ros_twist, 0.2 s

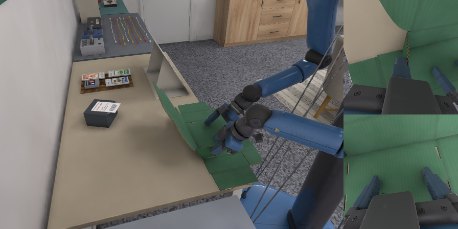R 382 -94 821, 68 24 -70, 33 -94 0, 94. L 385 90 873, 48 -20 -86, -7 -98 19, 0. Base. Camera 481 732 1492, 8 -81 -58, -100 -8 -1

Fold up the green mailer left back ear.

right_twist: {linear: {x: 0.000, y: 0.000, z: 0.000}, angular: {x: 0.00, y: 0.00, z: 0.00}}
right_gripper: {position: 0.094}
left_twist: {linear: {x: 0.040, y: -0.121, z: 0.020}, angular: {x: -0.47, y: 0.48, z: 0.53}}
left_gripper: {position: 0.000}
cmd_vel: {linear: {x: 0.000, y: 0.000}, angular: {z: 0.00}}
